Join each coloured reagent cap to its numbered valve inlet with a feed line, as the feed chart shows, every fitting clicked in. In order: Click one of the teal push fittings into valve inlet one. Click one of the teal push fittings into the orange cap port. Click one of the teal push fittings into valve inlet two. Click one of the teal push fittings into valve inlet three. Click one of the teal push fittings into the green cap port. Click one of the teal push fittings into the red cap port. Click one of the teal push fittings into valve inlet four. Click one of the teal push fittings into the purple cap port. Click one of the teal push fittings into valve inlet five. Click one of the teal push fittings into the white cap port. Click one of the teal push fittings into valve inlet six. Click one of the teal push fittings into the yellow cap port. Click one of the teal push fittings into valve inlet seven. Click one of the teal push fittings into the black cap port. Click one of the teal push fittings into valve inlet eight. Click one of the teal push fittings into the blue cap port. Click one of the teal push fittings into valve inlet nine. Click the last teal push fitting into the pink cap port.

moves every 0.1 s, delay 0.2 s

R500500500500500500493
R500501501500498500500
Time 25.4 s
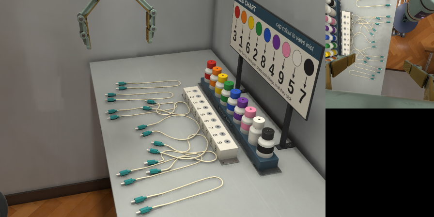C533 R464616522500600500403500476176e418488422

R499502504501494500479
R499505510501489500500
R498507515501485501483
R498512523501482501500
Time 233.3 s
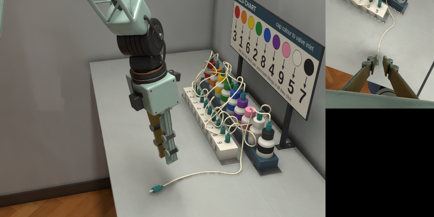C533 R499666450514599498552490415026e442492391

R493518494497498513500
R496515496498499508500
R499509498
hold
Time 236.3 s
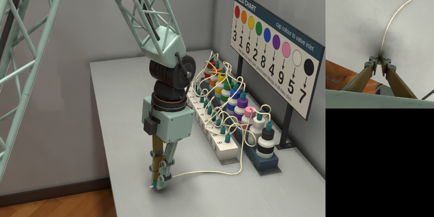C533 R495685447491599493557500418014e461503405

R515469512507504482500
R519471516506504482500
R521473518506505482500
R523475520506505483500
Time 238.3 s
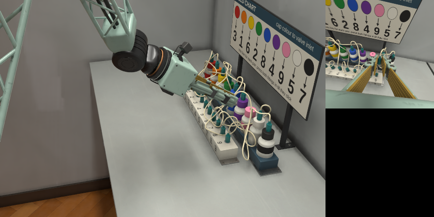C533 R547645490583551521527497404014e444501412

R527506521507501479500
R524511519506501480500
R520515516505500483500
R514519511503500489500
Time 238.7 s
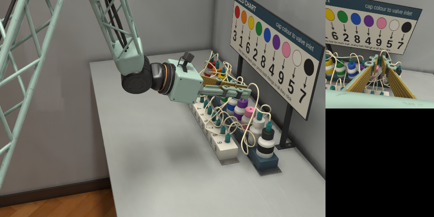C533 R558645499593527523524500403014e453515430

R509518505
R505512502
hold
hold
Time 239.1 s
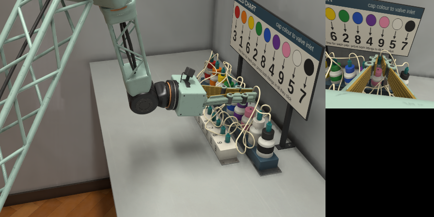C533 R564652503596514523524500403014e461530444

hold
hold
hold
R500506500500500498500
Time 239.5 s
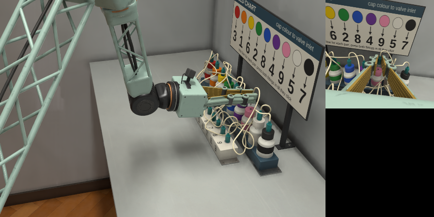C533 R564652503596514524524500403014e462530445

R501512500
R501514501
R501511500501500499500
R500510500
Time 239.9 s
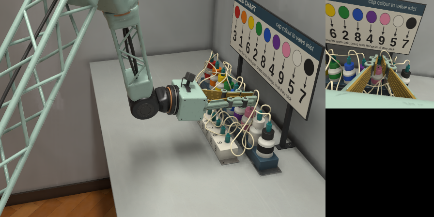C533 R564656503596513524524500403014e463533447

R500510500
R500511500499500501500
R500513500
hold
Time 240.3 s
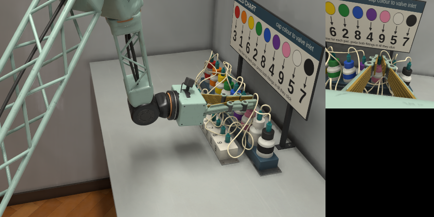C533 R564658503596511524524501403014e465537450

hold
R501503500
R501499500
R501498500
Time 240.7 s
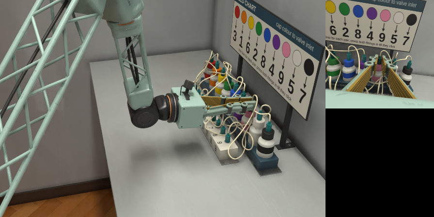C533 R564660503597510524524500403014e465539452

hold
R500500500
R500501500
hold
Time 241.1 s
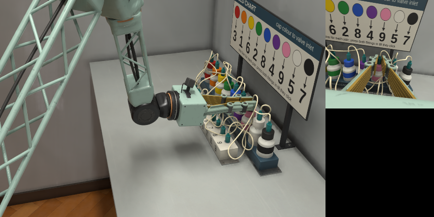C533 R564659503596513524524500403014e465537450

hold
R500501500500500500512
hold
hold
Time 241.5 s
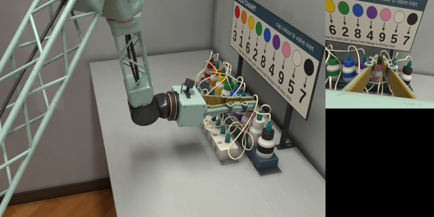C533 R564659503596512524524500403014e465537450

hold
R497497499500500501500
R491490498499500503500
R484481497498500506500
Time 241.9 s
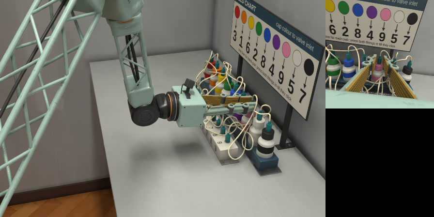C533 R564660503596512524524500403026e465537450

R479474498497500511500
R472473498497500515500
R461476499496500518500
R453483499496501519500
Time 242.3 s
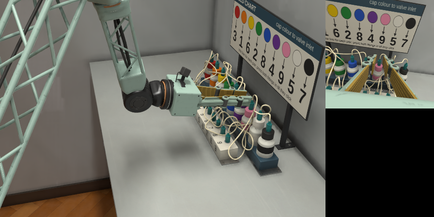C533 R557652502595522524524500403026e458527443

R447489500496501518500
R446496500496500518500
R446501500495500518500
R446504500495500518514
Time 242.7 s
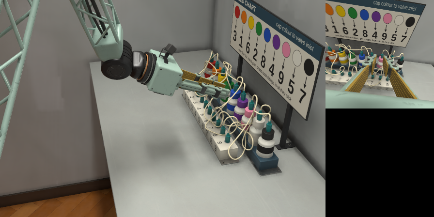C533 R538646502587544522524500403026e442509427

R446507501495500518500
R450509500496500519529
R458511500496500519500
R469510501496500518533
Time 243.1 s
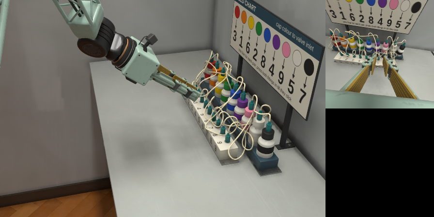C533 R516647502575563518524500403031e431501418

R480509501496500514500
R490506500498500510500
R496503500
hold
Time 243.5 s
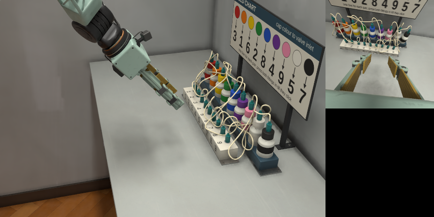C533 R504651502561577515524499403070e428498413

hold
hold
hold
hold
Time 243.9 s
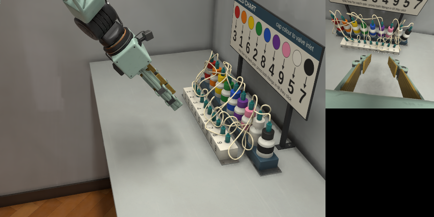C533 R503651502559579515524500403070e428498412

hold
hold
hold
hold
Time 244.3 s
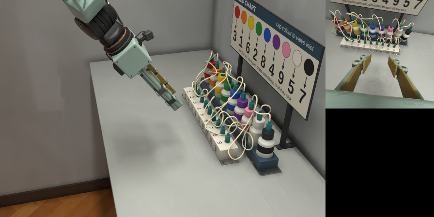C533 R503651502559579515524500403070e428498412

hold
hold
hold
hold
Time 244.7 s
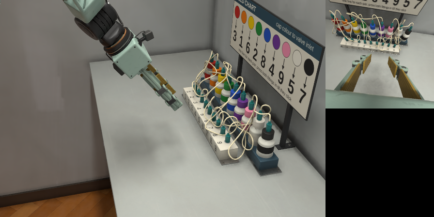C533 R503651502559579515524500403070e428498412

done
